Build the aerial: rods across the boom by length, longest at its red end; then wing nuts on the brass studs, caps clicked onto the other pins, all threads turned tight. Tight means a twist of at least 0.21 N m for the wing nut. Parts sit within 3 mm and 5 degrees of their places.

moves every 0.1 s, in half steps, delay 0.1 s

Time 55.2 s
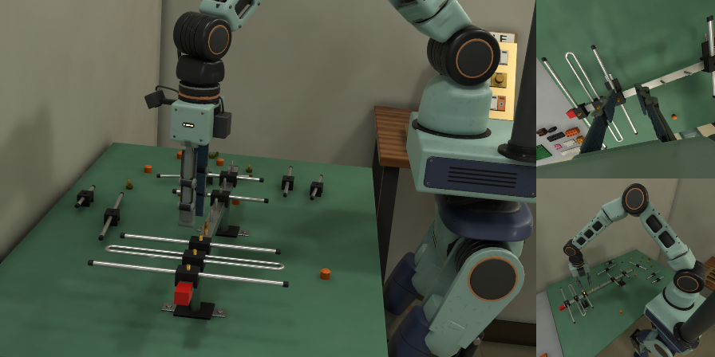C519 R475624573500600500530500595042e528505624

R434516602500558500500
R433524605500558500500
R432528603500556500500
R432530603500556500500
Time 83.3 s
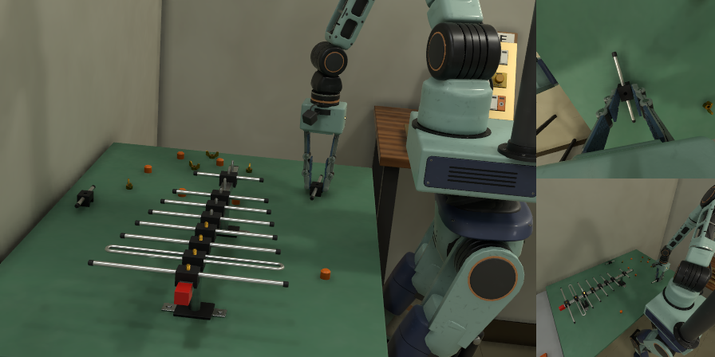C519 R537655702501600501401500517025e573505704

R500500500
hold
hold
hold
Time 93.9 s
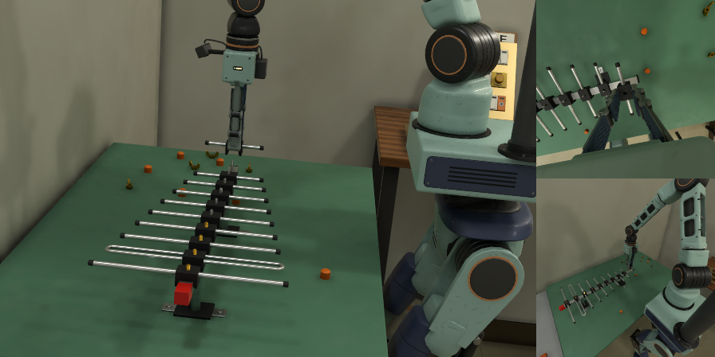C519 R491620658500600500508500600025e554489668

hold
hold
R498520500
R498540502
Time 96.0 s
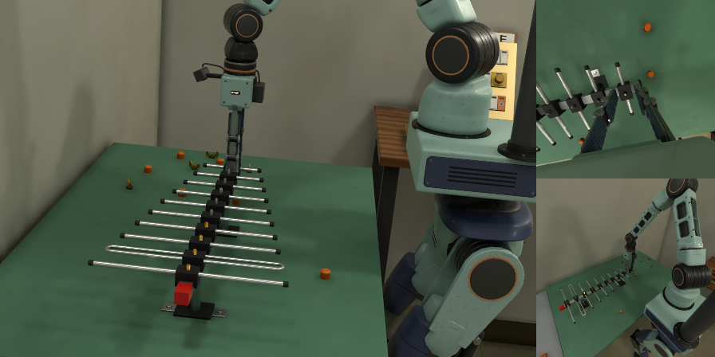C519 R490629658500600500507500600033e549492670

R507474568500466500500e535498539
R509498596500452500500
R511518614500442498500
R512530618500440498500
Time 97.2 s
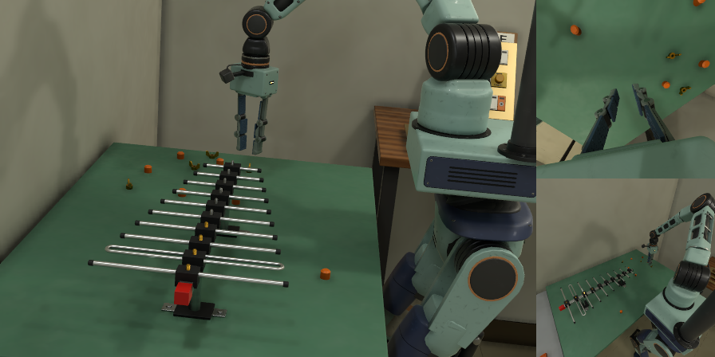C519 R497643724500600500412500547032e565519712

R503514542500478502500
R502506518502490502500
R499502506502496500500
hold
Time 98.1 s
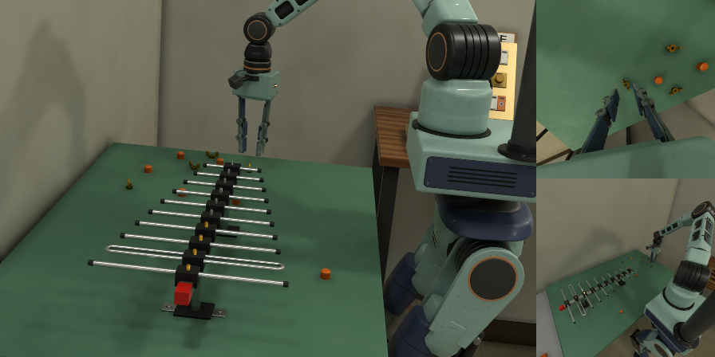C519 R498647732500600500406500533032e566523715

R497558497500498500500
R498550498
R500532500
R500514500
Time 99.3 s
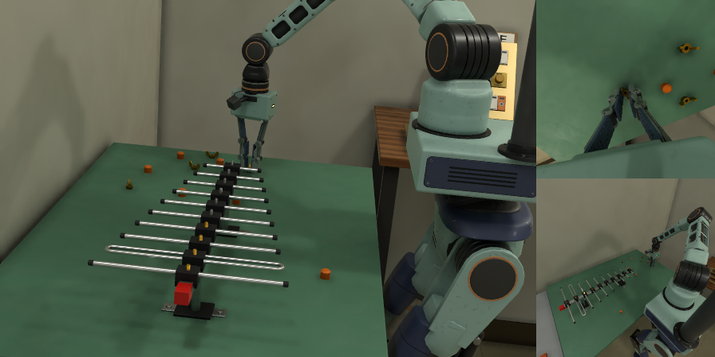C519 R498658732500600500405500532014e562529716

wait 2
R499472486e509482496
R497446468
R495430440
R491432414
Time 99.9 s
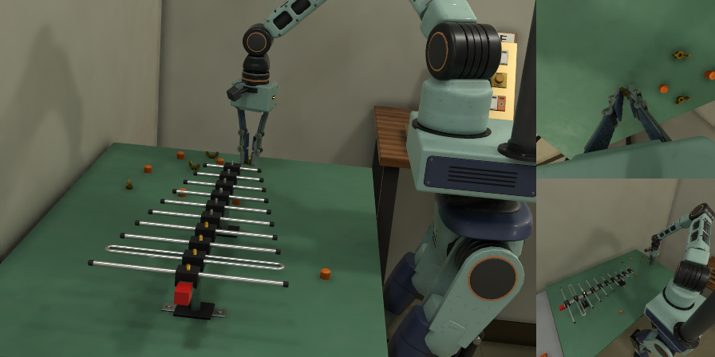C519 R497649725500600501405499532014e564521713

R490436398
R490442390
R492450389e492450455
R492454387e492458455
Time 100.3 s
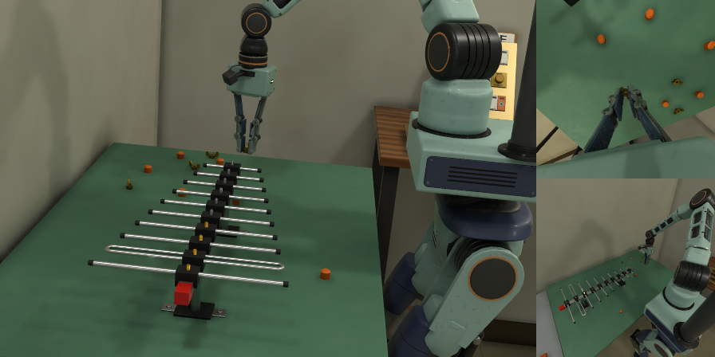C519 R495636702500600501405499532014e562507702

R489458384e487460452
R489462384e483464450
R489464384e481468449
R491466383498502500500e481474449
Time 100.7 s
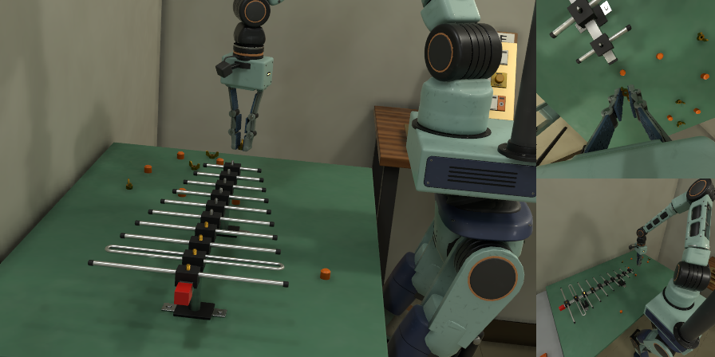C519 R493627676500600501405500532014e558499690

R491470383
R489472384
R488476382
R488478380
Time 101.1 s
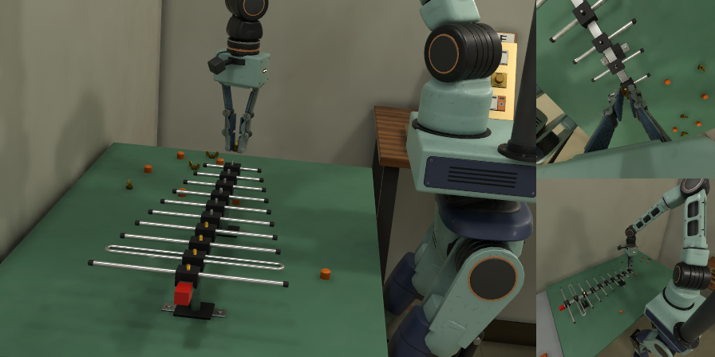C519 R491620650500600501406499533014e553494678

R488480382e466498456
R488482380
R490484379
R489488377
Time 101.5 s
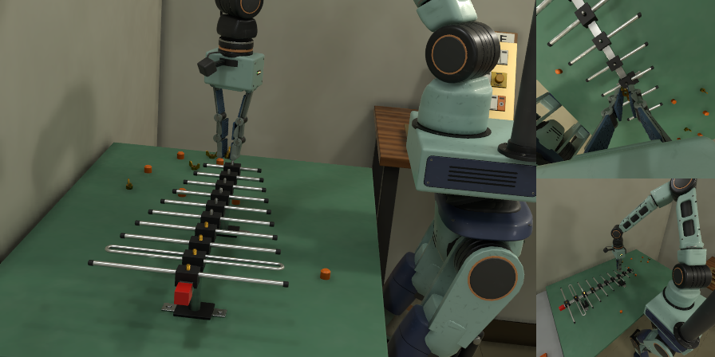C519 R488616624500600501406500533014e545494666

R488492378
R488494378
R489496375e453526443
R489502377
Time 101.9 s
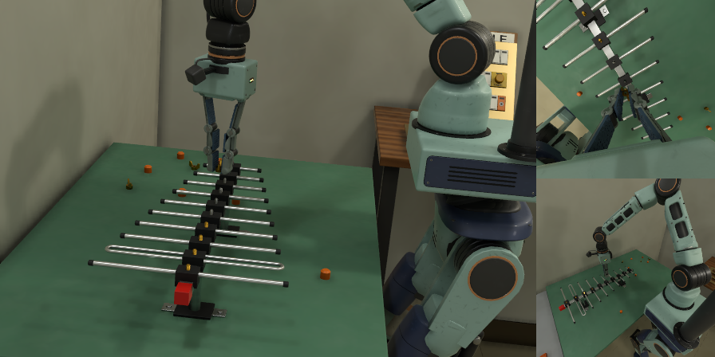C519 R486615596500600501406500533014e534498653

R488508380
R490512379
R490516388
R491518402
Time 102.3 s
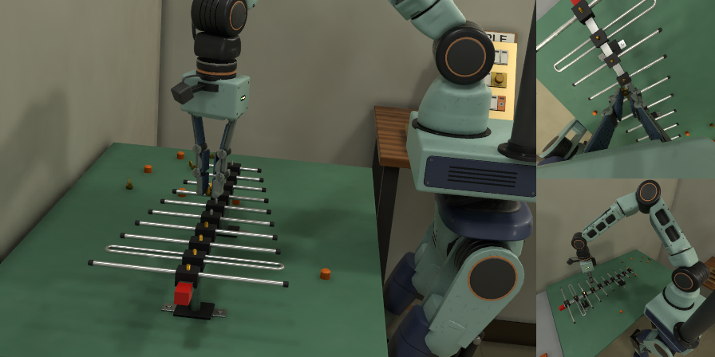C519 R484618571501600501406500533014e525506637

R492516428
R496510456
R498504480
R499502494
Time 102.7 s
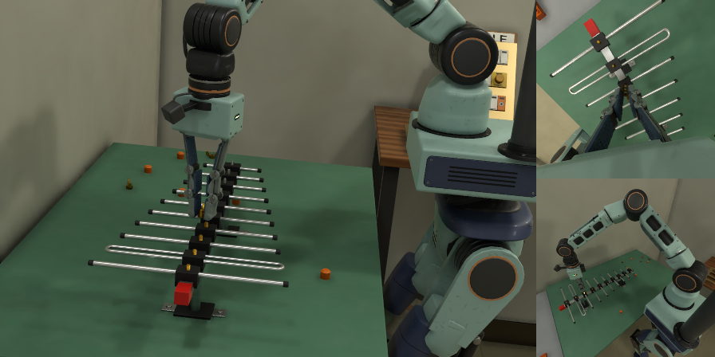C519 R483620560500600501406500533014e522511628

R500500500
hold
R500502502
R500514502
R501528504e489516505
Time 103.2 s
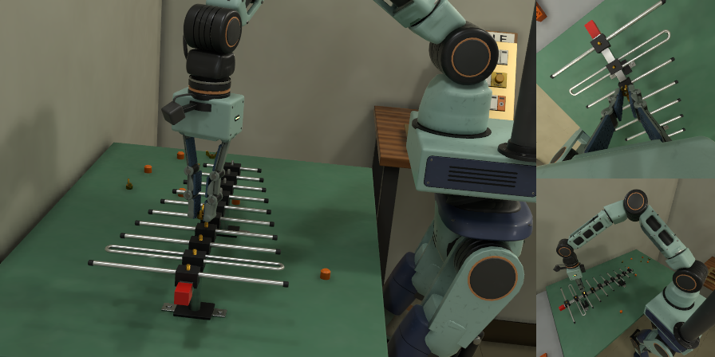C519 R483621560500600500406500533014e522512628

R501532504e489516505
R500528502
R500520500
R500514500
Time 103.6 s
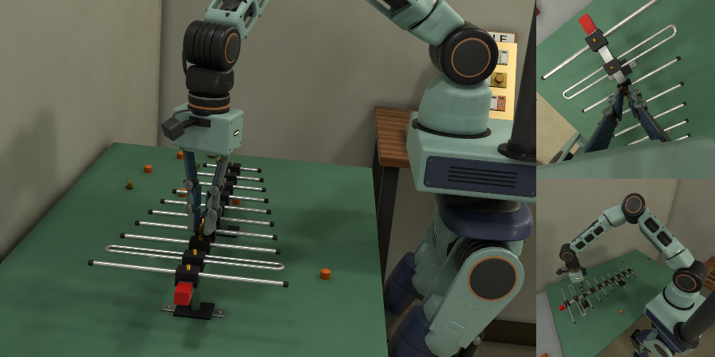C519 R483627560500600500406500533014e520515628

R500510500
R500508500500508500500
R500506500498548500500
R500502500498592500500
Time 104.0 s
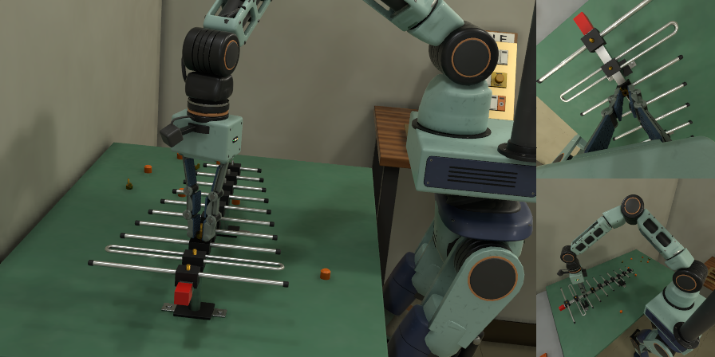C519 R483629560500600500412500547013e520514627

R500502500500612500500
R498502500500616500500e521482473
R498502500500616500500
R498500500500608500500
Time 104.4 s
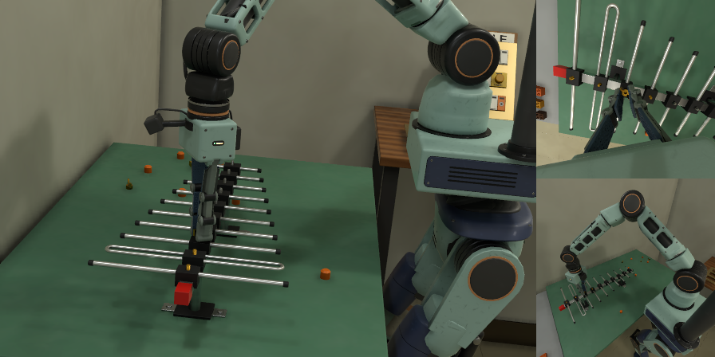C519 R483629560500600500478500597013e525510621

R498500500500568502500
hold
R498500500500504500500
hold
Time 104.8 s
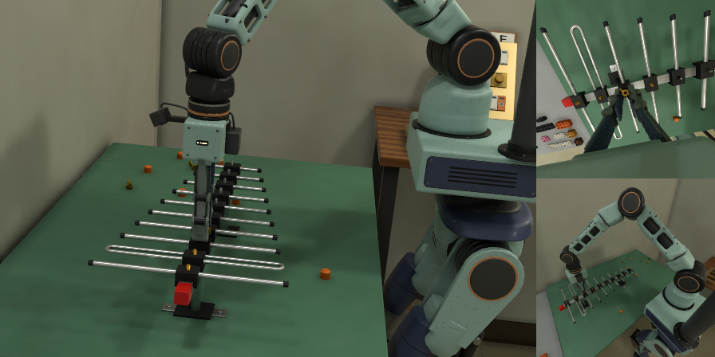C519 R483629560500600500508500600013e527509619

hold
R498500500500500500510
R498500500500500500508
hold
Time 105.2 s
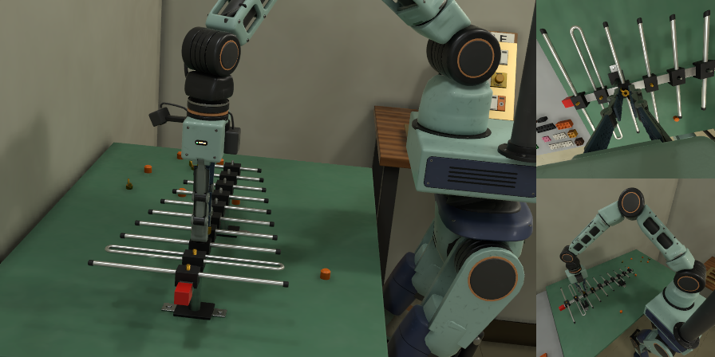C519 R483629560500600500508500600021e527509619

hold
R500496500
R502480500
R503464495500500500479
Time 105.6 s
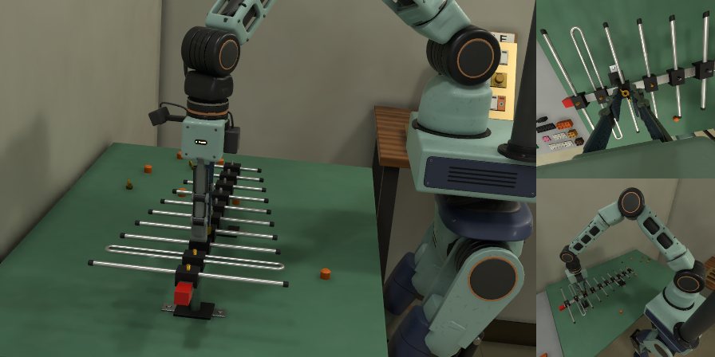C519 R483627560500600500508500600022e527508619

R504476479
R502498463e494514481
R501516469e488520482
R497520488
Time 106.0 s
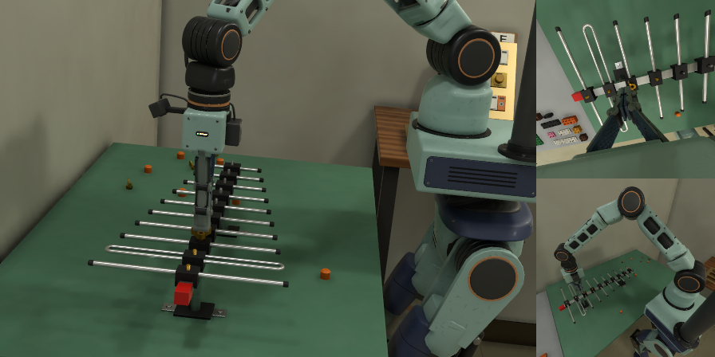C519 R483626555500600500508500600000e527509616

R477514507
R459506519
R467502538
R491500551
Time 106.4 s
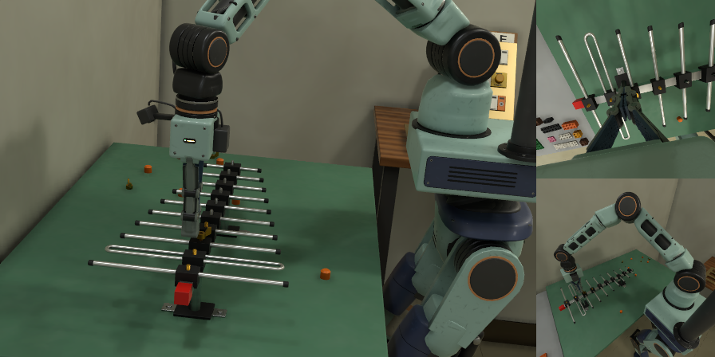C519 R478628558501600500508500600000e524512618

R518500553
R539500538
R553500509
R554502484
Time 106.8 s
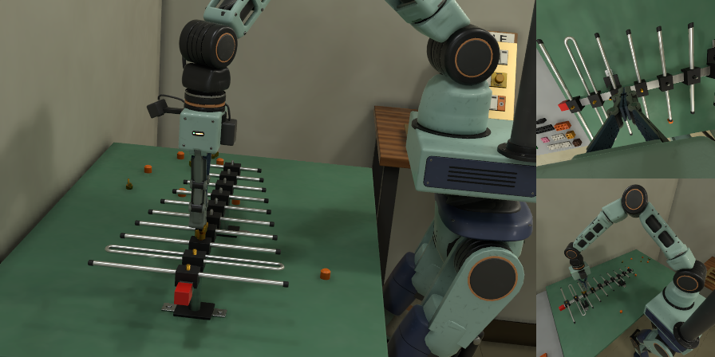C519 R484628566500600500508500600000e528505623

R536500459
R513500446
R484500446e482530473
R460500460
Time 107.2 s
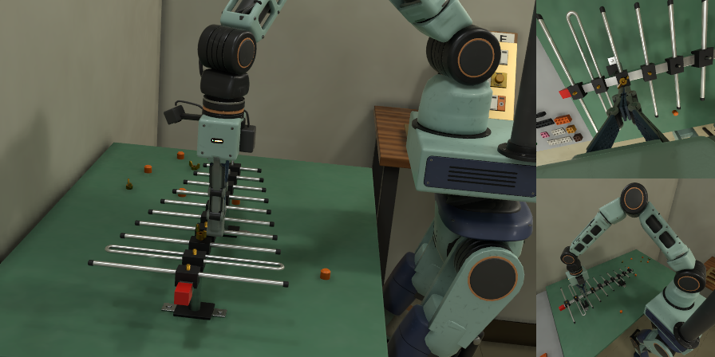C519 R488628556500600500508500600000e528507617

R447502491
R446500516
R464500541
R487500552
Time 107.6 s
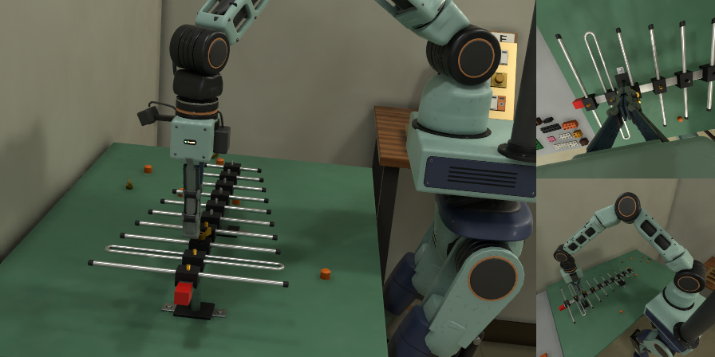C519 R478628558501600500508500600000e524512618

R514502552
R538502543
R554500513
R554500486
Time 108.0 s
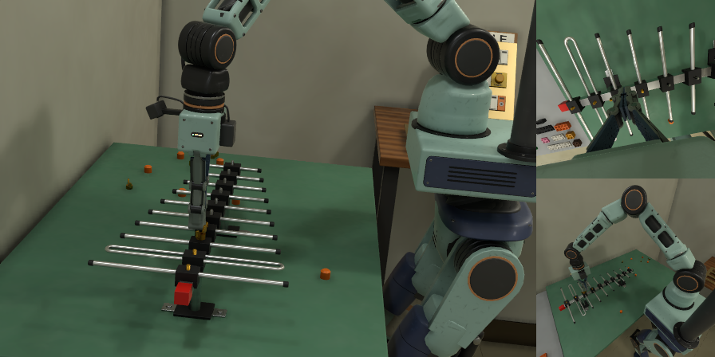C519 R484628566500600500508500600000e528506623

R537500461
R515500448e496514472
R488500447e484528473
R464500457e478534476
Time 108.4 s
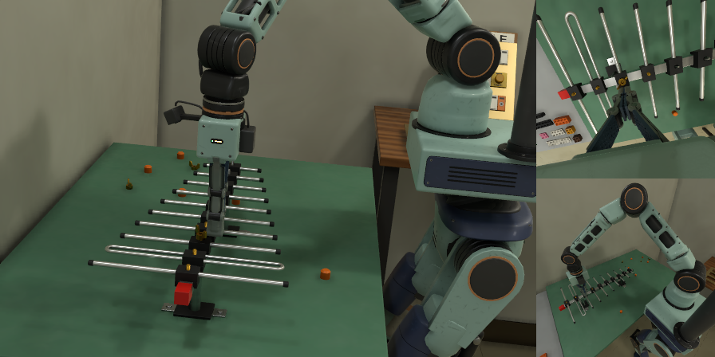C519 R488628557500600500508500600000e528507617

R448502485e477532491
R445502512e479522509
R462500539e489504525
R483500553e499486533
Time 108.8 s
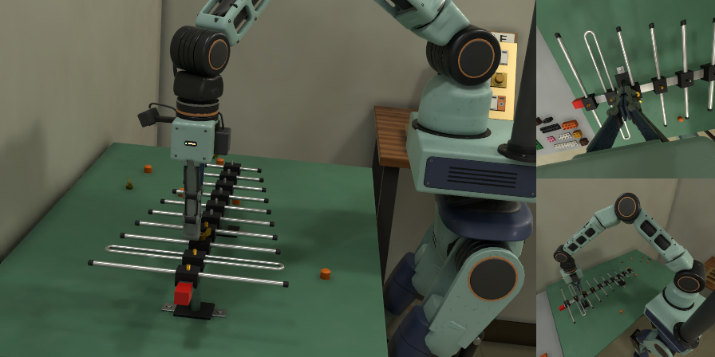C519 R478628558501600500508500600000e524512618

R512500553e511474532
R534502544e520468526
R552500515e523470509
R555500490e521478491
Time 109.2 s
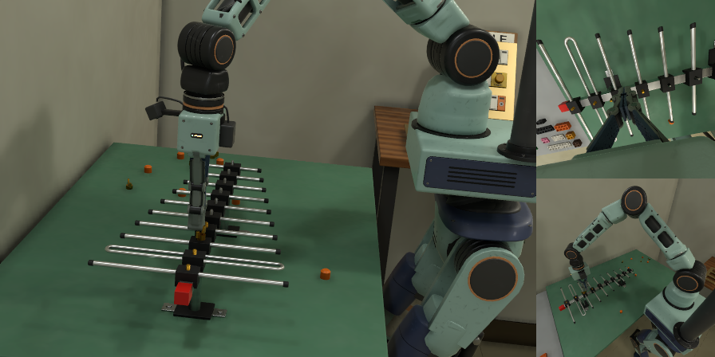C519 R484628566500600500508500600000e528506623

R539500463e511494477
R515500448e499512469
R490500447e489526468
R468500456e480532474
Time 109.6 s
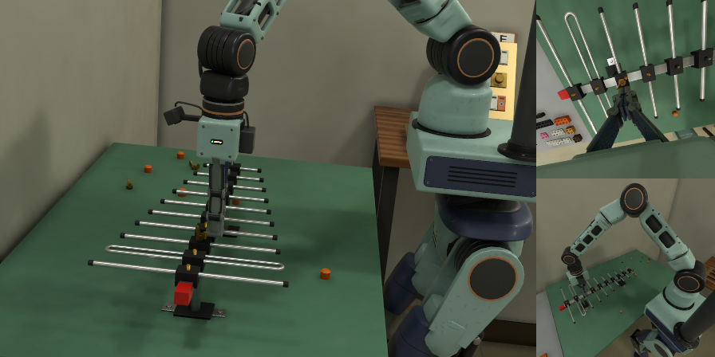C519 R488628557500600500508500600000e528507617

R449502484e477530491
R445500510e479524505
R457500536e489506523
R481500551e497490531
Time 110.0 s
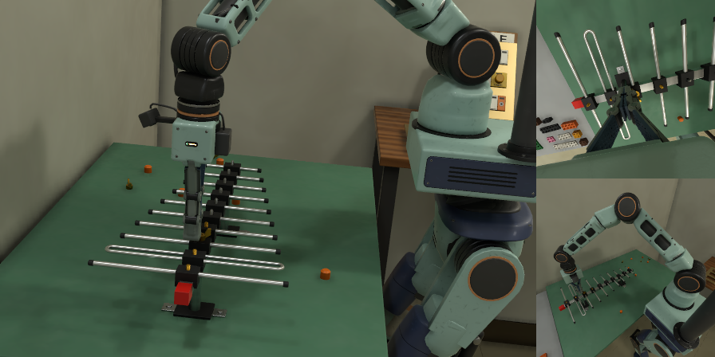C519 R478628558501600500508500600000e524512618

R510502553e509476533
R533502546e518468527
R551500516e523470509
R552498493e521478495
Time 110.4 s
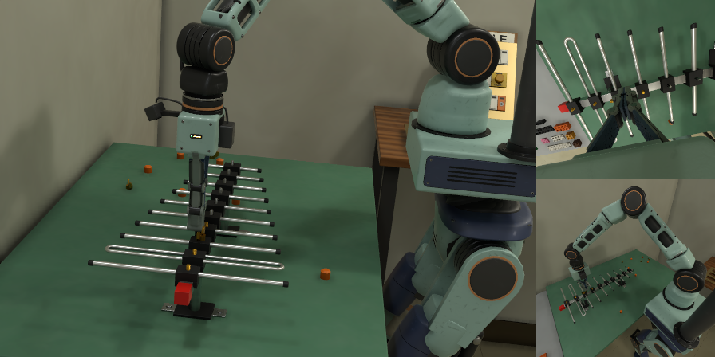C519 R483628566500600499508501600000e527506623

R532488489e515486495
R505478495502500500532
R487482487
R480492476
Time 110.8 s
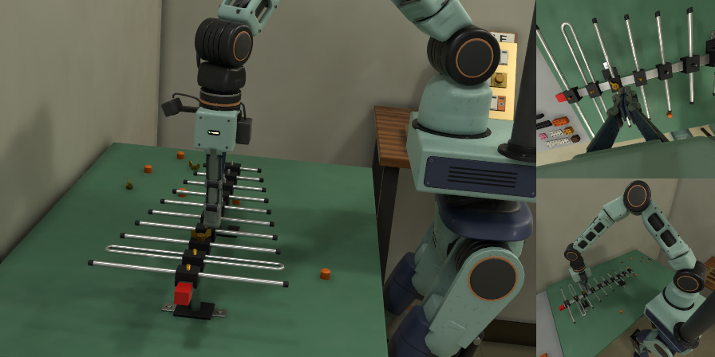C519 R486625564500600500508500600005e529505622

R483500477
R487502488
R495500495
hold
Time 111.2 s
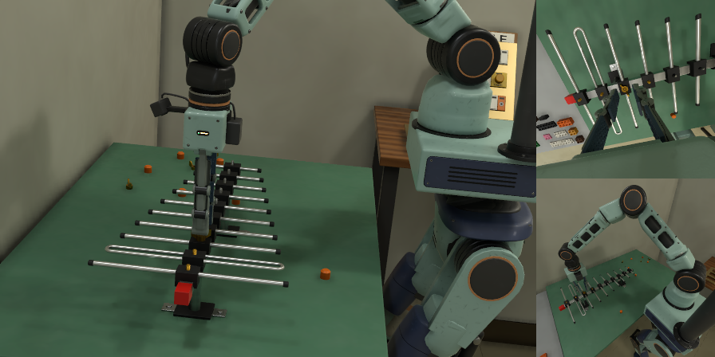C519 R483625561500600501508499600032e528507620

R500500500
hold
R500504500
R500518500498498500500
R500532500500498500468
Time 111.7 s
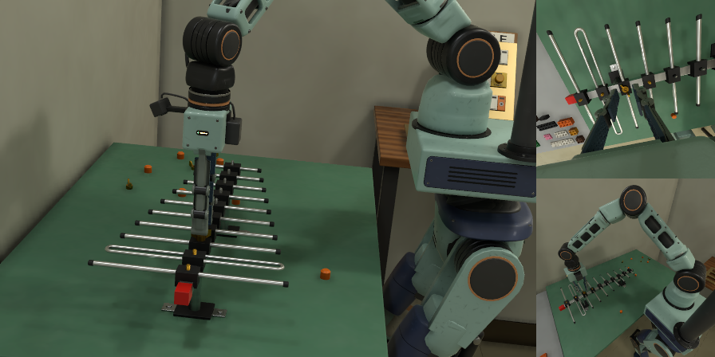C519 R483626560500600500508500600032e527508619

R498524500
R500508498
hold
hold
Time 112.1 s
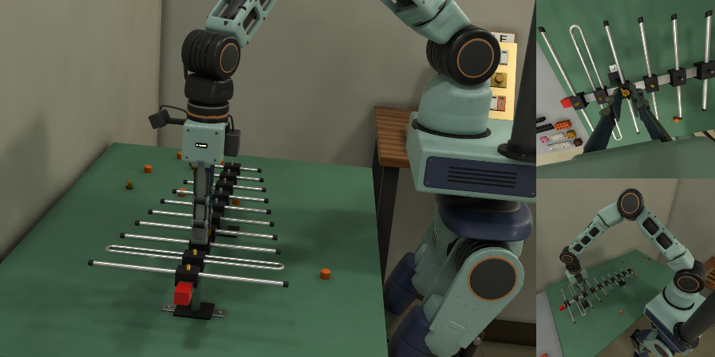C519 R483630560500600500507500600014e526509618

hold
R500500500498506500500
R500500500498542500500
R500498500500580500500
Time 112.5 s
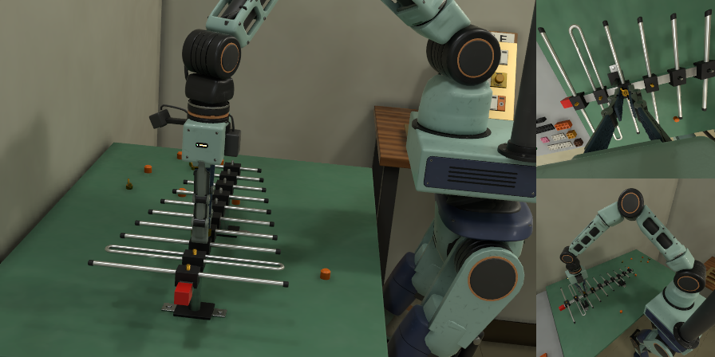C519 R483630560500600500513500599013e527508618

R500498500500596500500e517490476
R500498500500600500500
R500498500500602500500
R500498500500600500500
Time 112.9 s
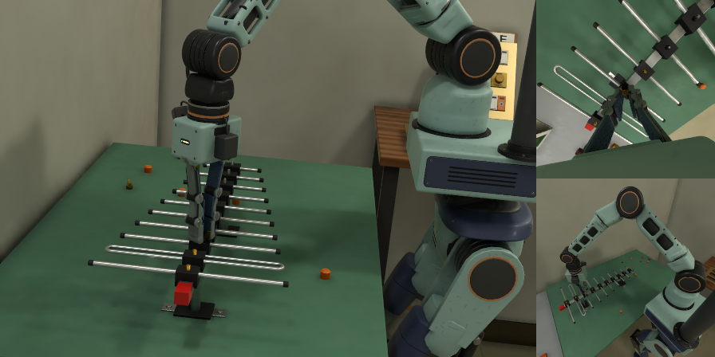C519 R483630560501600500576500566013e531506612

R500498500500600502500
R498498500500600502500e518494478
R498498500500600500500
R498498500498594500500
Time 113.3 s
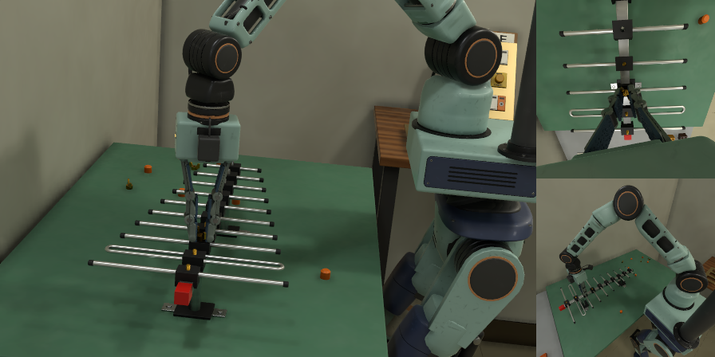C519 R483630560500600500600500496013e535505607

R500498500500558500500
R500498498500524502500
hold
R498498500500502500500
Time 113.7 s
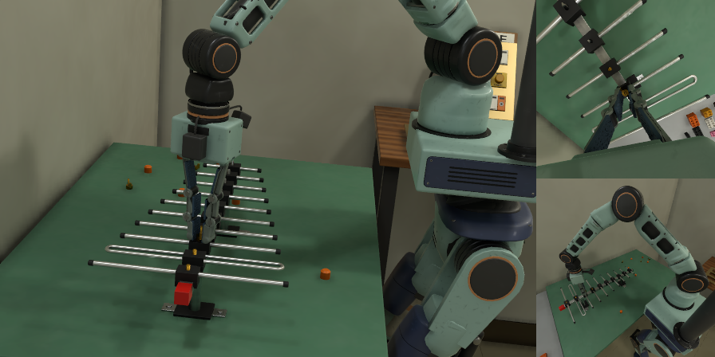C519 R483630560500600500592500462014e536505605

hold
hold
R500498498500530500500
R498498498500552500500e519498475
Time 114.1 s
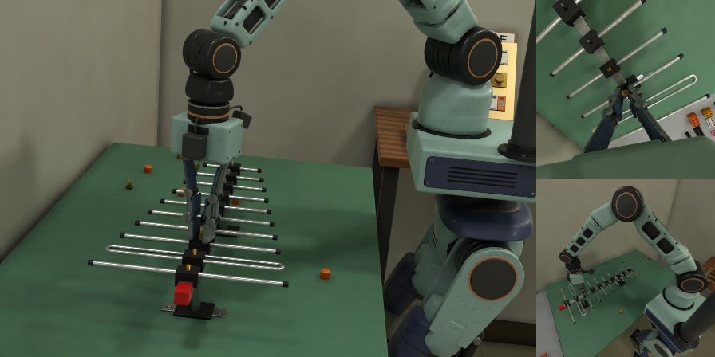C519 R483630560500600500592500460014e537505604

R498498498500540500500
hold
hold
R498498498500504502512
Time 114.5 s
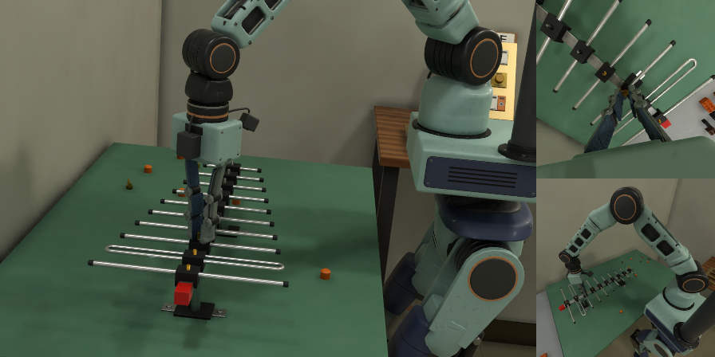C519 R483630560501600500581500441014e538505601

hold
hold
R502500500500502500500
hold
